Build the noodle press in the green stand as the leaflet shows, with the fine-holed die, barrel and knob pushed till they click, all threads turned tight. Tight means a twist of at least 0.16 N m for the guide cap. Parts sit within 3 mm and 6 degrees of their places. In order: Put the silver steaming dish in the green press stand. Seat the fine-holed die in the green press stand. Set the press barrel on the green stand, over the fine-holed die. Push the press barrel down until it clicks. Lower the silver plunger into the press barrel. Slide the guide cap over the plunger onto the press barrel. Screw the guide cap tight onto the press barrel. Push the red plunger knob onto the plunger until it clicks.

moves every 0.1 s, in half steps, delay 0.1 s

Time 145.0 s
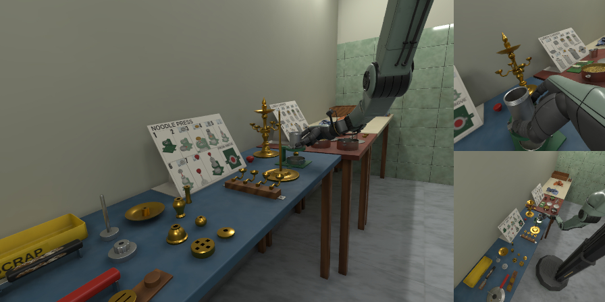C514 R581566529419558504499492600029t534524648i524590649m508554576r486551567e612500424

R488546501500502496500
R488546501498502495500
R488546501498502495500
R488546501501502494500
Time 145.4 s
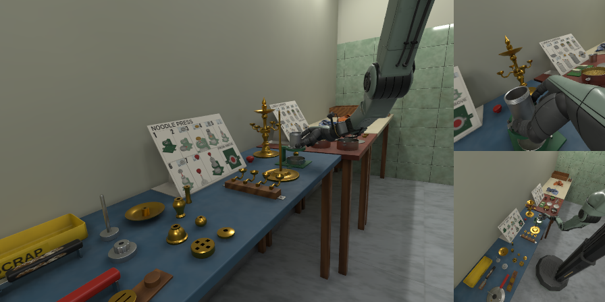C514 R581566528418557507499486599028t536526647i523591649m508554576r486551567e612500424

R487544502501504494500
R489544503
hold
R488546505
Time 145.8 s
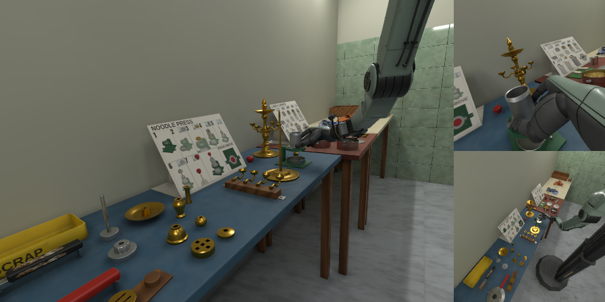C514 R581567528418557508498483599027t537527647i523592649m508554576r486551567e612499424

hold
hold
R488528505488504493500
R488512505481504494500
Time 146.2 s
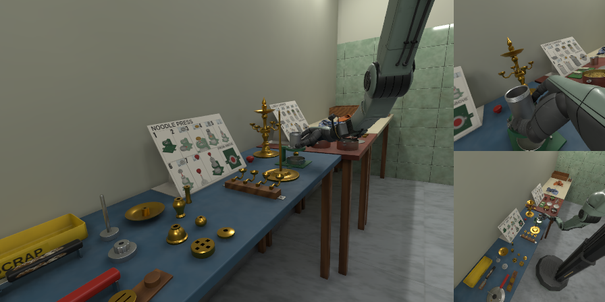C514 R581566528419558507498485599027t536527647i523592649m508554576r486551567e612500424

R487502507480506496500
R490494506481504497500
R492488507486500497500
R495486509489500499500
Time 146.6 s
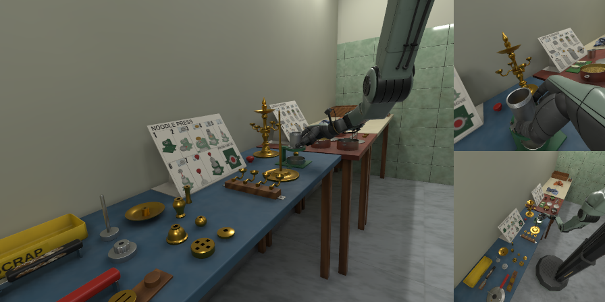C514 R580564528420560502500497600028t525526648i519593648m508554576r486551567e610502419

hold
R498490508
hold
hold
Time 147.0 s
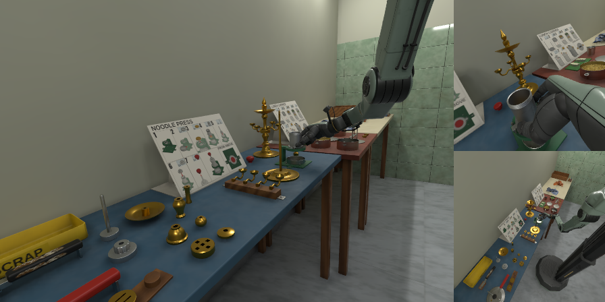C514 R580564528420560501501499600028t524527648i519593648m508554576r486551567e610502419

R500500500500500500500
hold
Rt505551477i511441476
hold
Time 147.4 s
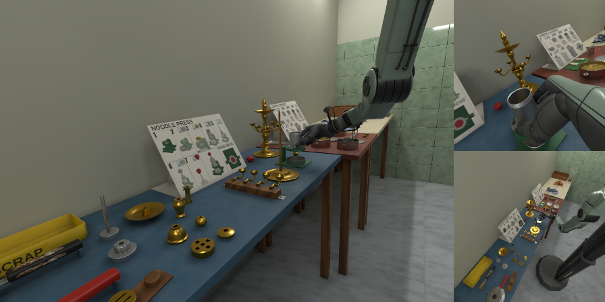C514 R580564528420560502501499600027t524528648i519595648m508554576r486551567e610502419

R500500500500500500500
hold
hold
hold
hold
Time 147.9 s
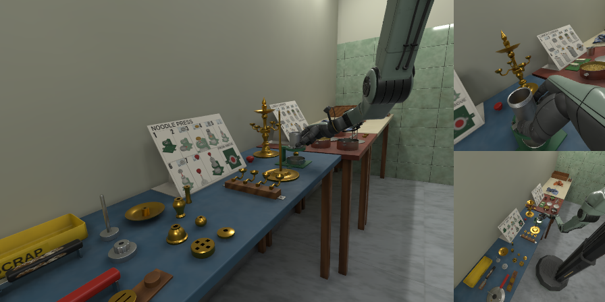C514 R580564527420560502501498600027t524529648i519595648m508554576r486551567e610502418

Rt502527492i505467493
Rt500501500i500500501
Rt500499500i500501500
Ri500502500
Rt500501499
Rt500500499i500501500
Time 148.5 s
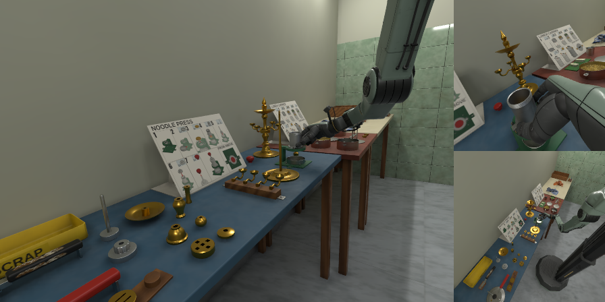C514 R580564528420560502501499600031t524526648i519597649m508554576r486551567e610502418

Rt500496500i500505500m500500501r500500501
Rt497489501i500509501m500499506r500498506
Rt496487501i500510501m500500507r500499506
Rt496492501i501505501m500500507r500499506
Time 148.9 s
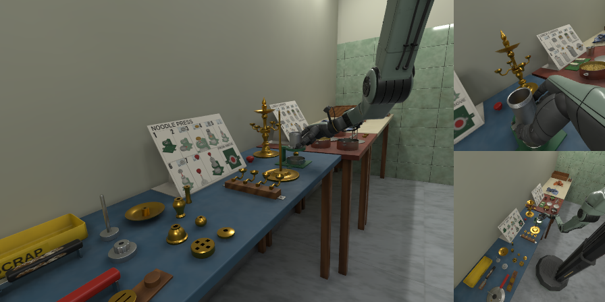C514 R580564528420560502501499600044t522516648i519605650m508553581r487550572e610502418

R512488504500498500500i501499500m500500507r500499506
R534468509i501496500m500499506r500499505
R554452509498498499500i500496500r500499504
R566450504t500501500i500497500
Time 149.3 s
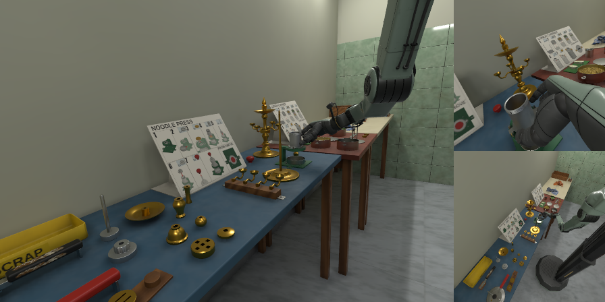C514 R587558529420560501500499600046t520513649i520604650m508552589r487549578e612502419

R552462501i500497500m500500501
R523482499i500497500r500500501
Ri500497500
Ri500497500
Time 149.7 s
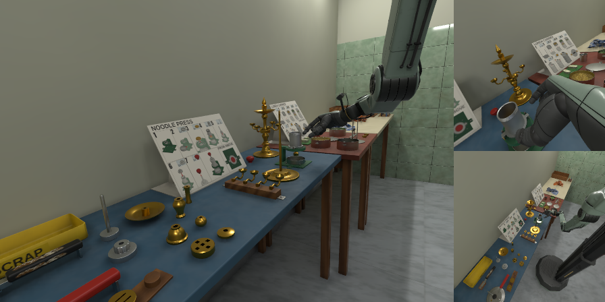C514 R594553529420560500500500600043t520514649i520600650m508552589r487549580e615501420

hold
hold
R506474494t500501500i500498500
R504448488501498498500t500505500i500495500
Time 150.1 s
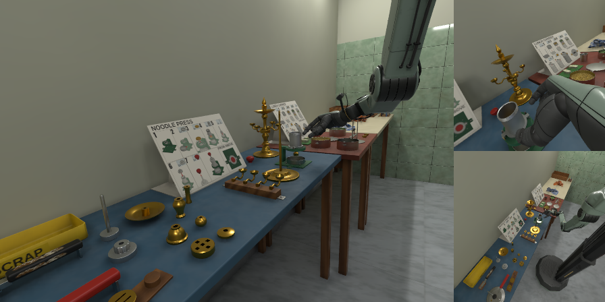C514 R594551529420560500500500600042t520514649i520598650m508552589r487549580e615502419

R483428482501496498500t500508500i500492500
R460418478501496498500t500511500i500490500
R440420476500496500500t499511500i500490500
R427426476500496500500t500511498i501489498m500500499r500500499
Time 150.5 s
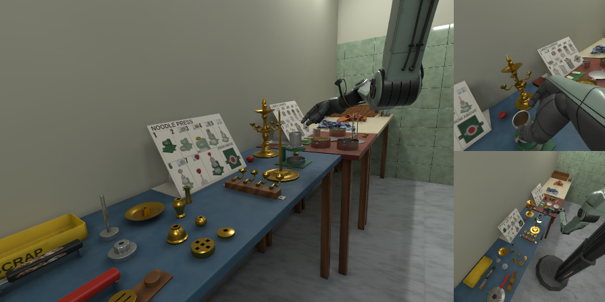C514 R587534524421562499498499600026t520525649i520587650m508552589r487549580e611505412

R417436473500496500500t500498500i500501500m499500500r500499500
R412444470500496500500t500498500i500500501
R410454465500496500500t500502500i500498500
R408464459t502527493i503474493m500500498r500501497
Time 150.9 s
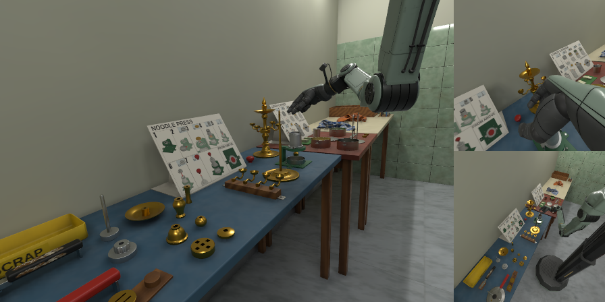C514 R567521518422563497496499600023t520527648i520585650m507552589r487548580e604507406

R406474456499496502500t500501500i500499500m501500500r500501500
R406480451t500495502
R408486448500498500500t499487503
R409492446500498500500i499505501
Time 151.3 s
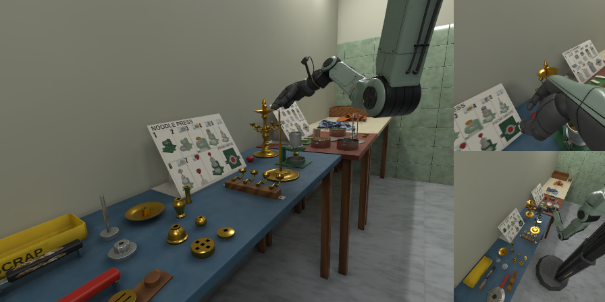C514 R546516507423563496494499600018t520530649i520583650m508552589r487549580e599509397

R410498444
R410504440500498500500t500499500
R414508437
R414510435
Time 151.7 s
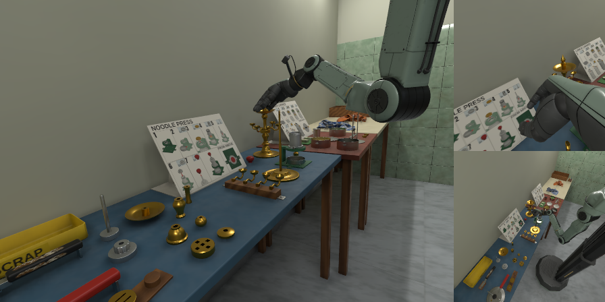C514 R526517494423564495493499600020t520529648i520584650m508552589r487549580e597511388

R416514436
R417518435500498500500
R420520434
R421522432499498502500
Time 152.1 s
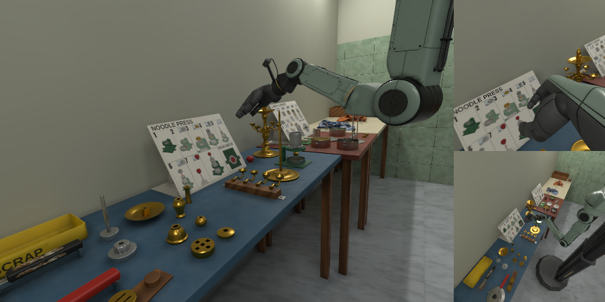C514 R507521480423564495492499600021t519529648i520584650m508552589r487549580e598511381

R422524430
R425528429500498500500
R425530429
R427530429
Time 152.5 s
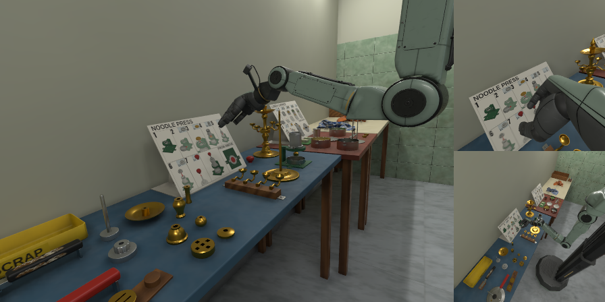C514 R490527464423564494492499600021t519529648i520584650m508552589r487549580e599511378

R427532429
R430534428
R431534426
R431534426498498499500
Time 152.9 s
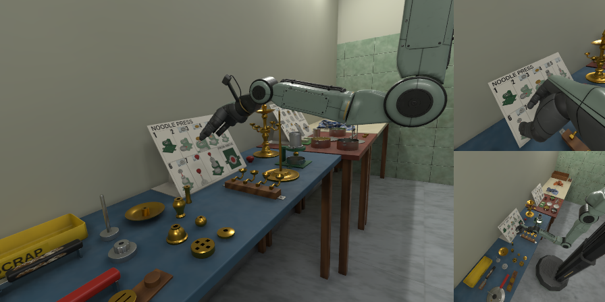C514 R474534448423564494492499600021t519529648i520584650m508552589r487549580e598511379

R433538427
R433540427
R434540425
R436540424
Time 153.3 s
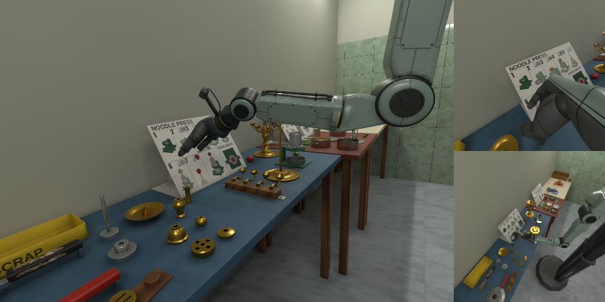C514 R458543431424564494491499600021t519529648i520584650m508552589r487549580e590511381

R438542425
R438542425500498500500
R439542424
R440544422
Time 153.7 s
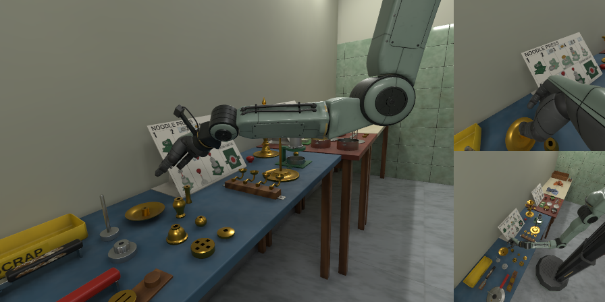C514 R444552415424564493490499600021t519529648i520584650m508552589r487549580e579509380

R442546423
R444546427
R453540436
R464532449
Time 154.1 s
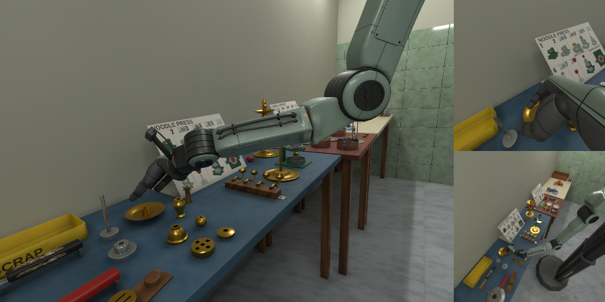C514 R432562398423564493490499600021t519529648i520584650m508552589r487549580e564505376

R481518472
hold
R502500501
R502500501
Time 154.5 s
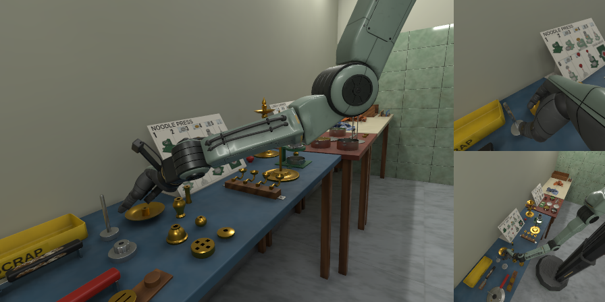C514 R429564395424564493490499600021t519529648i520584650m508552589r487549580e560503375

Rt500501500i500498500
R487502500t500505500i501495500
R472502501i501494500
R461502501t500504500i500495500
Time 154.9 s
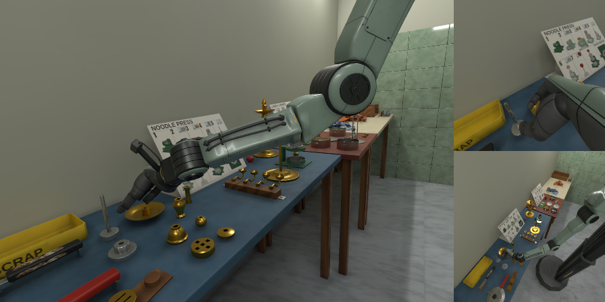C514 R426565395424564493490499599015t520532648i521580650m508552589r487549580e556501375

R456504501t500501500i500499500
R459502500t500510498i501489497m500500499r500500499
R466502500t500499500i500499500m499500501r500499500
R473502499t500501500i500499500
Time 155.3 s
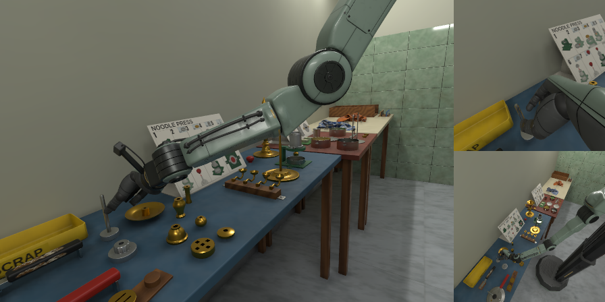C514 R418566395424564493490499599005t520538648i521572649m508552589r487549579e544494374

R479502497t501511497i502490497m500500498r500500498
R489502499t500499501i500502501m501500500r500501500
Rt500498501i499504501m500500501r500500501
Rt499493502i498509502m500500502
